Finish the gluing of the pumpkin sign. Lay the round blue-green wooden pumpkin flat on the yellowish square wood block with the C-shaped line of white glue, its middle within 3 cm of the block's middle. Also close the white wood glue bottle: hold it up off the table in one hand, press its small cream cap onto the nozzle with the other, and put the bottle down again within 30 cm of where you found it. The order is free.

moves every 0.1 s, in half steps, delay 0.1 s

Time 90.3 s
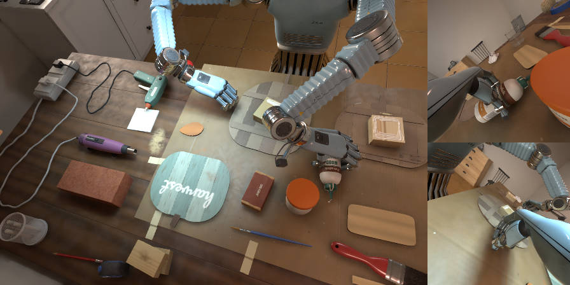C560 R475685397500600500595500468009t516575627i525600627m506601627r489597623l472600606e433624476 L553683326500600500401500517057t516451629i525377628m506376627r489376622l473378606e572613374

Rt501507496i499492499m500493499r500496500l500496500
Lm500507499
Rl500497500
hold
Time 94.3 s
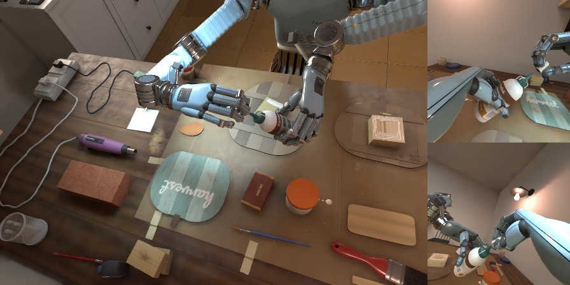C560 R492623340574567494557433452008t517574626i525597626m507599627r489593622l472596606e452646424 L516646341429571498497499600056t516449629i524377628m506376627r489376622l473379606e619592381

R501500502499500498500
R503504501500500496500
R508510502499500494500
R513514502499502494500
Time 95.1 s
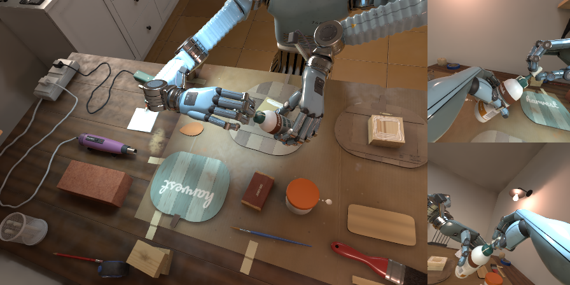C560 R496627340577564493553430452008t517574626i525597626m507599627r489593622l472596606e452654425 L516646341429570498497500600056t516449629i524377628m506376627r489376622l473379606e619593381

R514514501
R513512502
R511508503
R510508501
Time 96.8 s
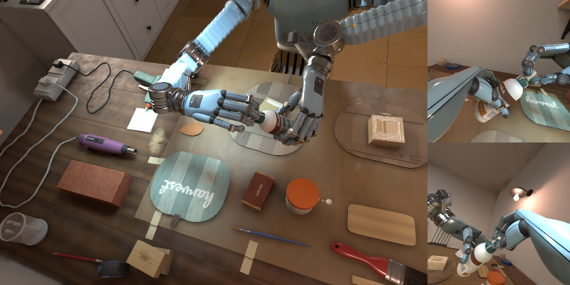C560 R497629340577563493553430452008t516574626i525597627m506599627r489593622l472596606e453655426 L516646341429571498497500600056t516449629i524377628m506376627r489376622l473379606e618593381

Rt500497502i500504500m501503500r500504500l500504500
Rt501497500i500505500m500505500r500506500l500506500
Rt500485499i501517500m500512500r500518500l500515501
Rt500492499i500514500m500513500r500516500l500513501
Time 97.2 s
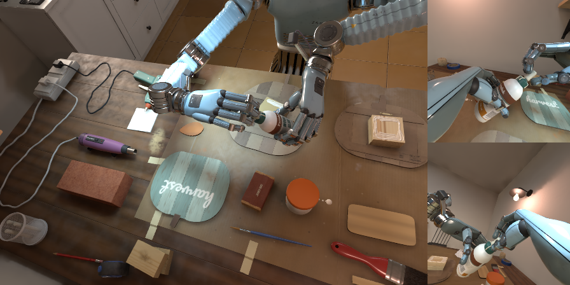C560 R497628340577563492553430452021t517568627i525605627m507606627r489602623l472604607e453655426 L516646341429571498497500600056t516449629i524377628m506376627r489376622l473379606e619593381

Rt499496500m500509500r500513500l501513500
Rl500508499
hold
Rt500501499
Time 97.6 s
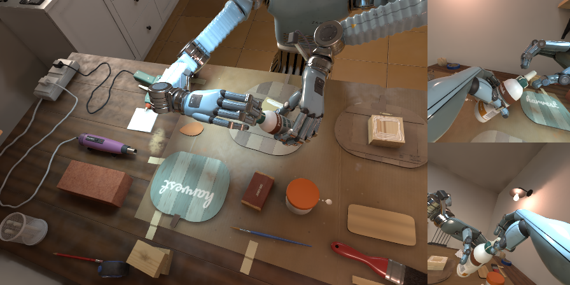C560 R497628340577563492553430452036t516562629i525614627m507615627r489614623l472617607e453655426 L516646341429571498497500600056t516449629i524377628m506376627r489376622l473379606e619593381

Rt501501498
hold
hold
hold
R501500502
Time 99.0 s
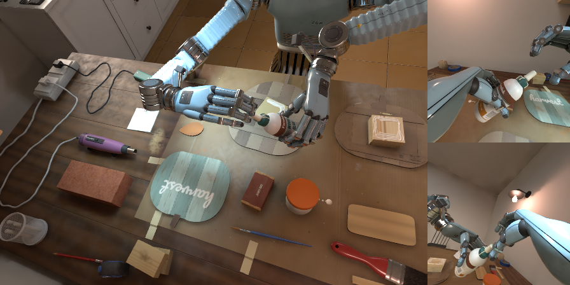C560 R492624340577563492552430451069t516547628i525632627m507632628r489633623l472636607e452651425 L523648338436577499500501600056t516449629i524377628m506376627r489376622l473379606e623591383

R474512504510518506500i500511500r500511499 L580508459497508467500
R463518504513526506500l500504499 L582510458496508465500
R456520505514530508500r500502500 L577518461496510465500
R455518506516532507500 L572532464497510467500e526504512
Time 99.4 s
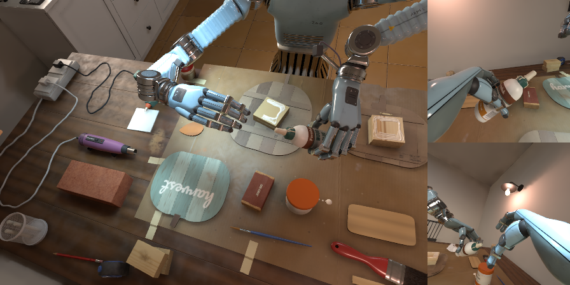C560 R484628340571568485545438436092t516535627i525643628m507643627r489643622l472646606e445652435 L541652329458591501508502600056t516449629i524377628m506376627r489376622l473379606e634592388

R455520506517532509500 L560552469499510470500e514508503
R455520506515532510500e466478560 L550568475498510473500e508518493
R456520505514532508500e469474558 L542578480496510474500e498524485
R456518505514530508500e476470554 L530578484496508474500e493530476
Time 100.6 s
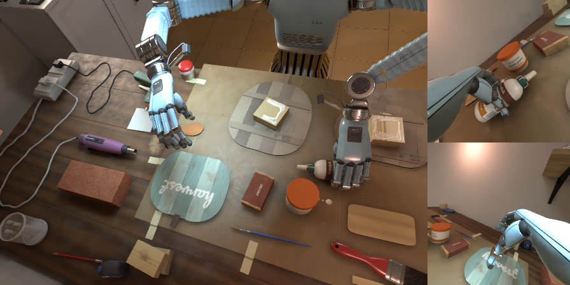C560 R452643341539588473492474404092t516534627i525643628m507644627r489644622l472647606e433630463 L557683321499600500519500598057t516450629i525376628m506376628r489376623l473379606e628601380

R474510504509518507500 L501500502t500503500i500497500m500497500r500497500l500496500
Lt500505500i500495500m500495500r500495500l500494500
Lt500507499i500490499m500490499r500490500l500486500
R500500500500500500500 Lt500508499i500492500m500492500l500488500
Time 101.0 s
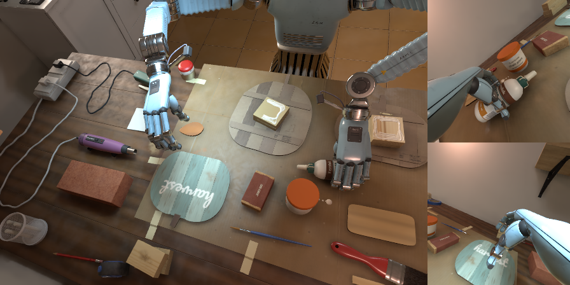C560 R449644342534590473485477404092t516534627i525643628m507644627r489644622l472647606e433628464 L557683321499600500519500598066t516454628i525372628m506372628r489372623l473374606e628601380

R498500501500502500500 L500498500t500507499i500492500m500492500r500492500l500488500
R482508501507514503500 L500486500t500504499i500494500m500494500r500494500l501496501
R466518502513526506500 L498468501l500497501
R457518502515530510500 L498444501500502500500l500497500e509472518
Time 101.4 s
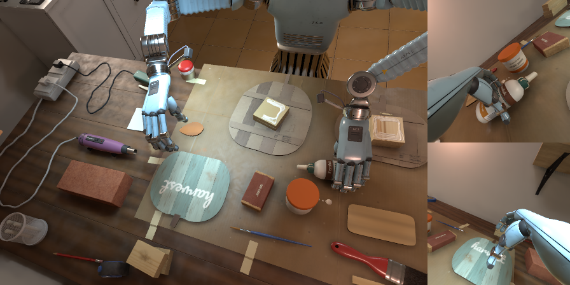C560 R445647342530592475475482405092t516534627i525643628m507644627r489644622l472647606e433627463 L557680321499600500519500598084t516462627i525361628m506361627r489361623l473360607e629599381

R454520502515532510500 L494426501500504500500t500506500i500494500m500494500r500493500l500491499e510464524
R454520502517532509500 L480416498497512502500t500507502i500492500m500492500r500492500l500491499e512470523
R456520501517532509500 L465420495494520506500t500505500l500494500e509478518
R456520501515532510500 L448430491493528509500t500505499e502484511
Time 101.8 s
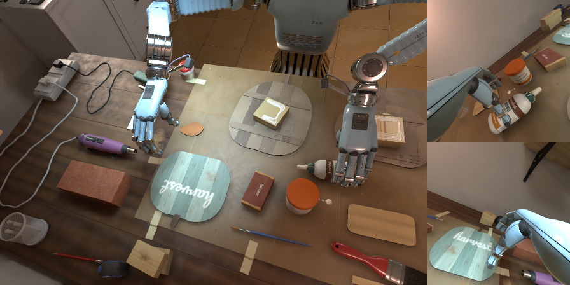C560 R434652342518596481454491412092t516534627i525643628m507644627r489644622l472647606e434626459 L552663320497600498528503596097t516467629i525353628m506353627r489353623l472349606e631593386

R456522501515532510500 L434444491494532510500t500503498e488490500
R455522499517532509500 L417464486497534514500e474498488
R458524500517532509500 L406480484498534515500e459506478
R468534498517530509500 L403490481500534516500e449512472
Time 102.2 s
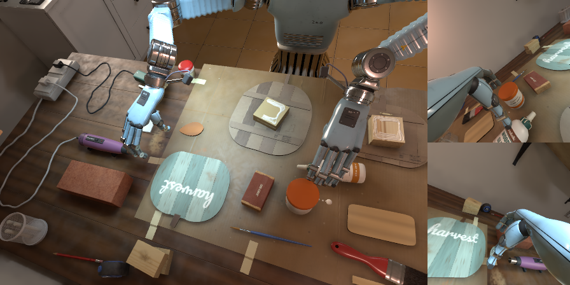C560 R424657343508599489434497425092t516534627i525643628m507644627r489644622l472647606e436627451 L534654317488599497551509586099t516469628i525353628m506353627r489352623l473349606e625592383

R482546497515528510500 L401494482501534518500e441512472
R498556497512524509500 L401494482499534517500t500500499e438520470
R510566494511522507500 L403496481495532515500e442540465
R516572493513522506500 L410504482490528511500e443546467
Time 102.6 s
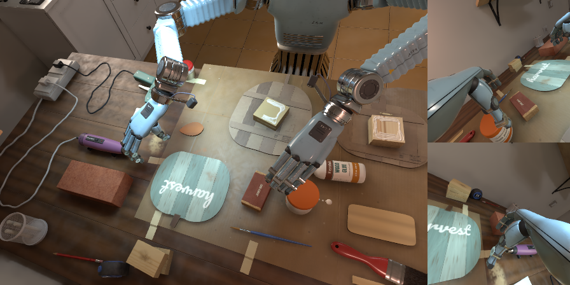C560 R422669342501600498421500439092t516534627i525643628m507644627r489644622l472647606e439632441 L512653314477597501570516570100t516469626i525353627m506353627r489352623l473349606e612597376

R516568493512520504500 L416512485482524506500e440546470
R514548496508514505500 L424520489477520500500e442542476
R509532499505508504500 L427530490476516498500
R504514500503504501500 L427538490482516501500
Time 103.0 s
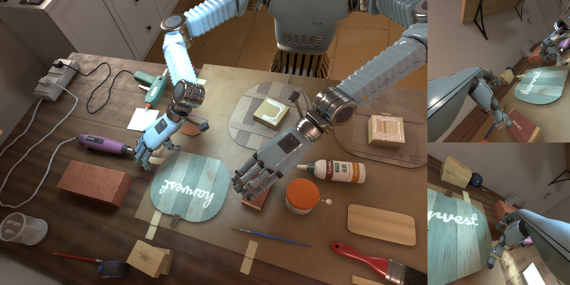C560 R424681341498600504414500449092t516534627i525643628m507644627r489644622l472647606e443637434 L494657310476597491580525554100t516469626i525353627m506353627r489352623l473349606e599606371

L428544489488516503500
R502500499 L431554485492514502500
L428554485495514503500
L429554486496514505500
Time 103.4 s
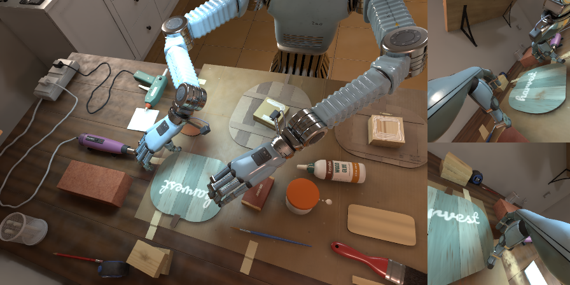C560 R424681341498600505414501449092t516534627i525643628m507644627r489644622l472647606e443637433 L478667307473596488586529542100t516469626i525353627m506353627r489352623l473349606e586628368

L437554488496512505500
L454544493496510505500
L469532495497506502500
R501498502 L485518498498502501500e458510520
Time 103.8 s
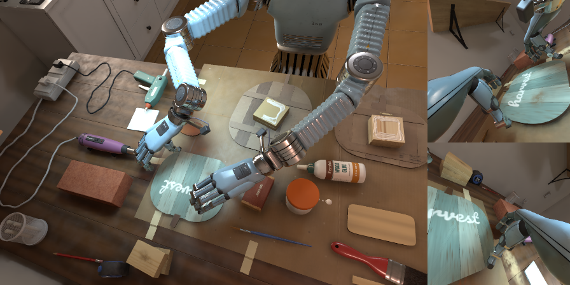C560 R424681341498600505414501449092t516534627i525643628m507644627r489644622l472647606e443637433 L467675305470595488588532534100t516469626i525353627m506353627r489352623l473349606e568642373

Le485500509
hold
L501502502
hold
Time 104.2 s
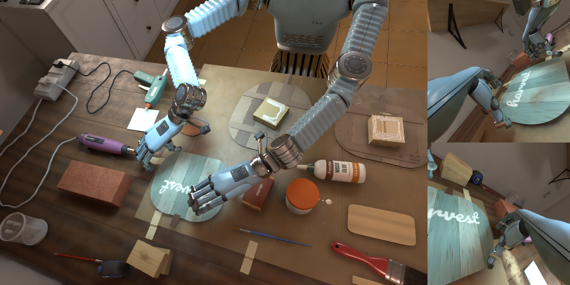C560 R424681341498600505414501449092t516534627i525643628m507644627r489644622l472647606e444637434 L467676305470595488588533534100t516469626i525353627m506353627r489352623l473349606e566642374

hold
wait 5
R500502500 L500502500
R500506500 L500506500
R500512500 L498512501
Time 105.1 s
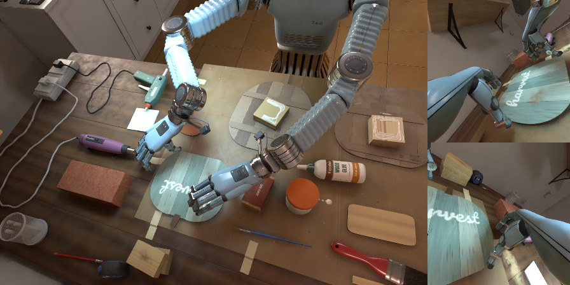C560 R424681341498600505414501449092t516534627i525643628m507644627r489644622l472647606e444637433 L467677305470594488588533534100t516469626i525353627m506353627r489352623l473349606e566643374

R499516498 L498514501
R499516498 L498514501
R500516500 L497510499
R501514502 L500506500
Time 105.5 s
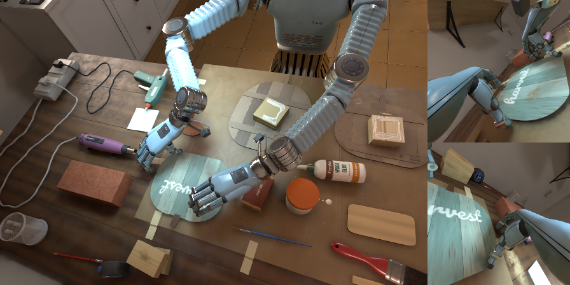C560 R424685341498600505414501449092t516534627i525643628m507644627r489644622l472647606e444639433 L466680305470595488588533534100t516469626i525353627m506353627r489352623l473349606e564644375

R501516502 L500504500
R501518502t500501500 L502506499
R501520502t500501500
hold
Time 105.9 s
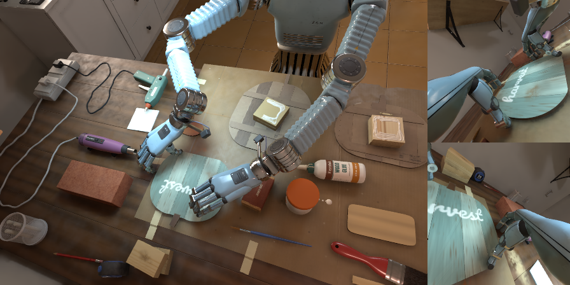C560 R424686341499600505414502449093t516534626i525643628m507644627r489644622l472647606e444639433 L466681305470594488588533534100t516469626i525353627m506353627r489352623l473349606e564645376

L499500498
hold
Rt501502500
hold
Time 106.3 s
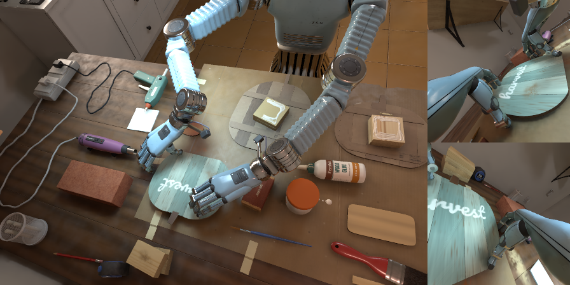C560 R424686341499600505414502449092t515535626i525643627m507644627r489644622l472647606e444640433 L466681305470594488588533534100t516469626i525353627m506353627r489352623l473349606e563645376

R501514502 L497500499
R503514501 L496500500
R506514499 L490500503
R512514497t502500500 L488500503
R514514496 L488500503
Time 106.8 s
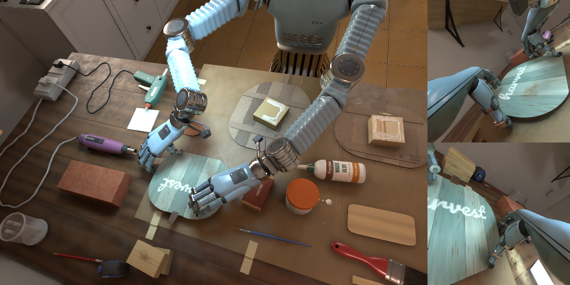C560 R425686341499600505414502449091t515536627i525643627m507644627r489644622l472647606e444640433 L465681306470594488588533534100t516470626i525353627m506353627r489352623l473349606e561644377

R513514495 L489500504
R511510496 L490498503
R508506498t504498500 L492496502t503498501
R508498498 L493492504
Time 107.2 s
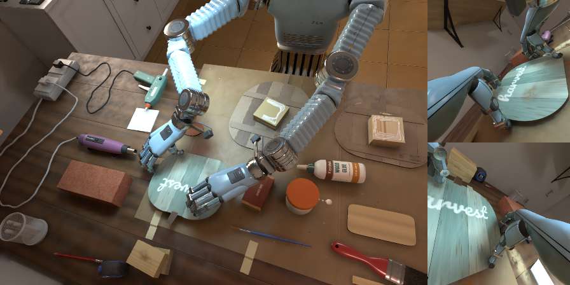C560 R426686340499600506414502449091t515536627i524644627m507644627r489644622l472647606e445640432 L464681306470595488588533534101t514471626i525353627m506353627r489352623l473349606e558644378

R508488498t504498500e500488500 L495486503
R508478498 L495480503t504497500
R506468499t500499500 L496472505t503496500
R506462499t499500500i501496501 L498466504
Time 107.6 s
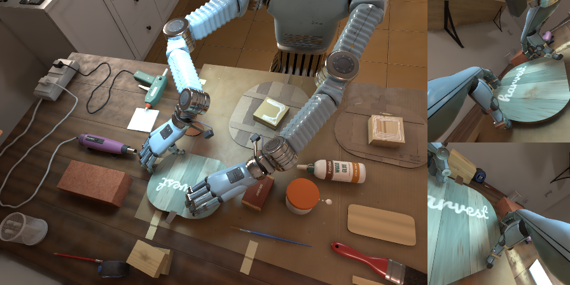C560 R426683340498600506413501450094t519534627i524646627m507644627r489644622l472647606e445637432 L464678305470595488588532534101t516471626i525353627m506353627r489352623l473349606e560642377

R507458496t498500500i502496501 L498462504t503496501
R507458496i502495501 L496458505
R506462499 L496460505
R506470499t499501500i502494501 L495470503
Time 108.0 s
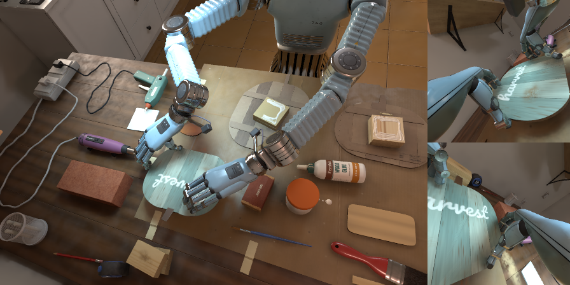C560 R426675340498600505413501451094t517534627i524646627m507644627r489644622l472647606e445634432 L464670306470595488588532534101t516470626i525353627m506353627r489352623l473349606e563638375

R508478498i502494501 L495482503
R507488496i502494501 L496490505
Ri502494501 Lt502495501
R508496498i502494501
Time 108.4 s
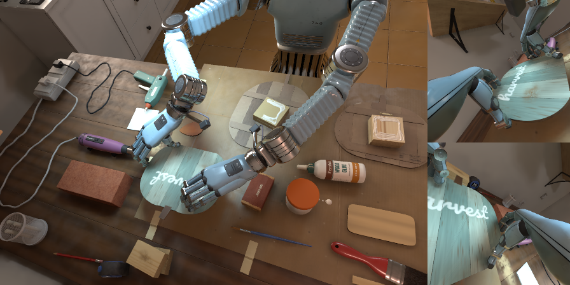C560 R426672340498600506413501451093t516535627i525644627m507644627r489644622l472647606e445633431 L464667305470595488588532534101t517470626i525353627m506353627r489352623l473349606e563637375

hold
R509496499 Lt502495500
R516496504i502494502 L501496509
R526496512500498500500 L509494515503500501500
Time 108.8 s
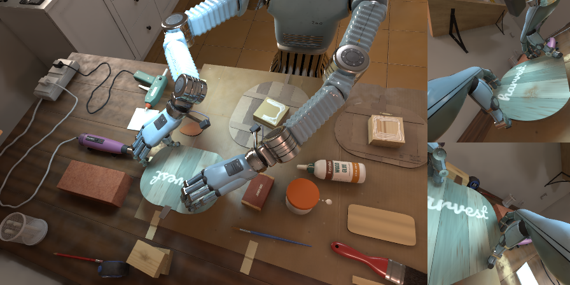C560 R427672341498600505413501451092t516535627i525643627m507644627r489644622l472647606e445633432 L464667306470595487588532534100t516470626i525353627m506353627r489352623l473349606e565637374

R544494523502500499500 L524494525504504500500
R558492535502502496500 L536494537504506500500
R572492546502504496500e494490510 L548496546504506500500e593480473
R577492552505504497500e497488507 L554496552506508499500t502495501e593476480
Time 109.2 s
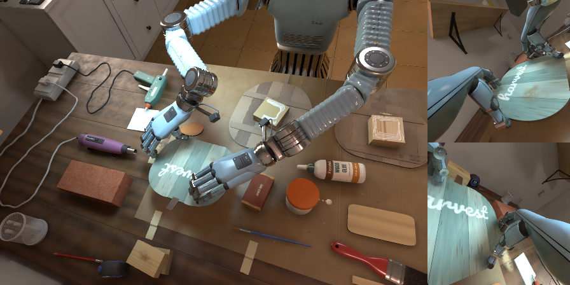C560 R437671349499600507411503455092t516535627i525643628m507644627r489644622l472647606e443632434 L473666312471595490590530531100t516469626i525353627m506353627r489352623l473349606e582634368

R581492554505504497500 L558496554509510499500e585480487
R581496554504504495500e502488496 L557500552508510498500
R581494554504504495500e506468494 L555498553506508499500t503495501
R581494554507504496500i502495501e509452492 L556498555508508498500
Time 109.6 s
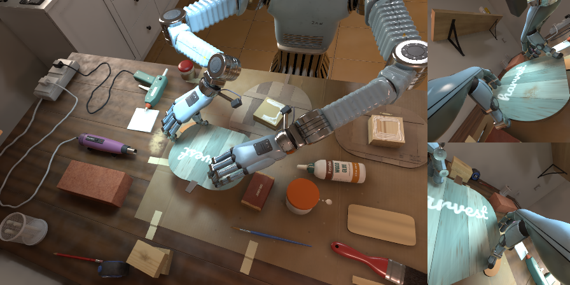C560 R453670362502600510408505461092t516535627i525643628m507644627r489644622l472647606e443628434 L486666323472596495593528526100t515470626i525353627m506353627r489352623l473349606e600630367

R581494554507504496500e513448490 L556498555508510498500
R581494554506506494500e517452485 L555500553508510498500
R581494554506506494500i502494500e525444480 L555500553508508498500t504495502
R581494554507504496500e526438482 L555500553508508498500
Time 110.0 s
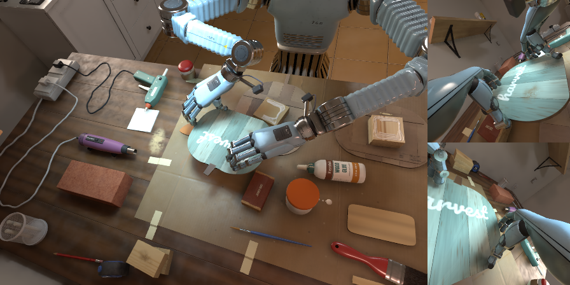C560 R469670375505599513406509468092t516535627i525644627m507644627r489644622l472647606e447617431 L499666333475597501595525520101t515470626i525353627m506353627r489352623l473349606e615628369

R579492555505504497500e533442478 L556500555508508498500
R578494553504504495500e537446476 L555500553506508499500
R580498552506504494500e543444474 L555502553506508499500t505495500e531498509
R579500551506504494500t500499500i501494502e552440474 L555506553508508498500e554504521
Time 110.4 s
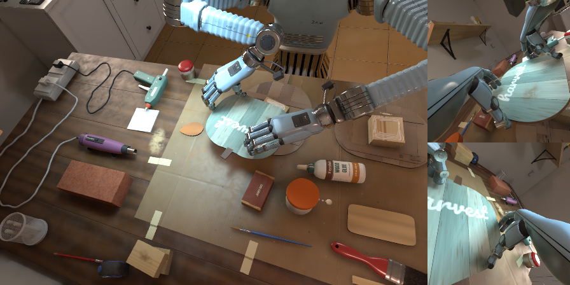C560 R485669387508598516404512474092t516535627i525644627m507644627r489644622l472647606e455605426 L512667344477597505596522514101t516471627i525353627m506353627r489352623l473349606e628628373

R576502550504504495500e558436477 L554510552509508499500e554506524
R574506549504504495500i502493502e565436480 L551512551508506498500e548502525
R565508543505504497500e566442482 L544514546506506499500e542502524
R555508534503502498500e562450486 L538514540506506499500e534504522
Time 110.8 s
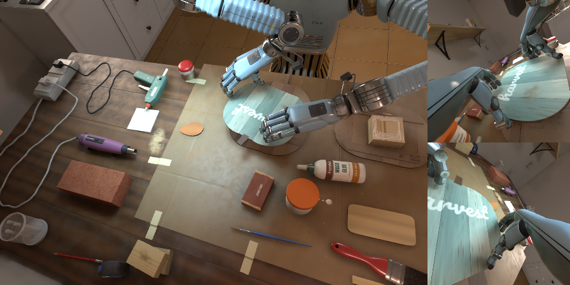C560 R499671399510598519403514481094t516534627i524644627m507644627r489644622l472647606e469592421 L524670354478597510597521509101t517470626i525353627m506353627r489352623l473349606e640629378

R540506525502500496500i502495501r500497500l500496500e547464493 L526510531
R528502516t500502501i501495501m499498500r500495500l500494500e531476498 L513504522504500500500t503495501
Rt500506501i500494501m499497500 L504502514
R509498499t500507501i500492501
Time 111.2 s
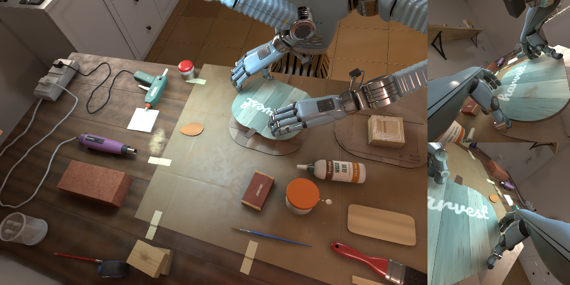C560 R505672403512597520403515483091t516536627i523645627m506642627r489640622l472641606e475587420 L529671358479597512598520507101t517471626i525353627m506353627r489352623l473349606e643629381

Rt500505501i501493502
Rt500501500
Rt500497499i502496501m500501500
R505502497t500495499i502497501 L496504505
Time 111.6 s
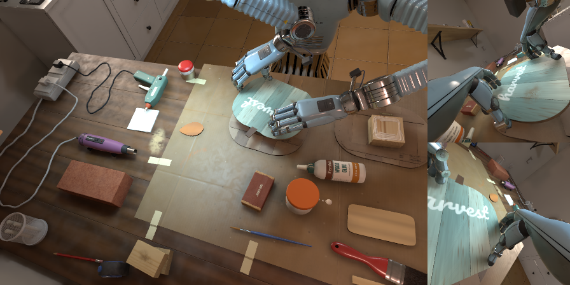C560 R505672403512597521403516483087t516539628i523644627m506641627r489639622l472641606e475587421 L529671358480597512598520507101t517471626i525353627m506353627r489352623l473349606e643629381

R505508497499498498500m500502500e512492500 L496508505502500499500t502494501
R505514497t500497500i502497501e513490499 L497516507
R505516497t500498500e511494496 L499520505
R505518497e509500492 L498520504502498499500
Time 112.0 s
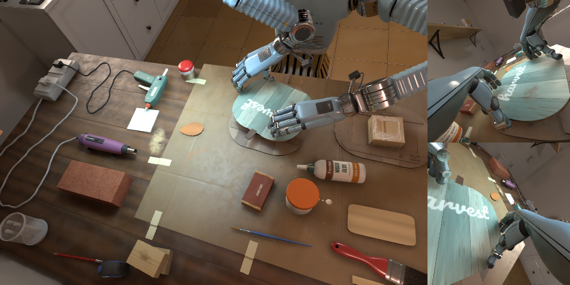C560 R505675403513597521403516483093t516535627i523646627m506643627r489639622l472641606e478586420 L529674358480597513598519507100t516470626i525353627m506353627r489352623l473349606e643631380

R504516495499498498500t500501500i502495501m500499500e503504493 L498516504
R502510496t500505501i502492502m500498501 L498510504t502495501
R503504498t500508501i502489502m500497500 L497506507t502496501
hold
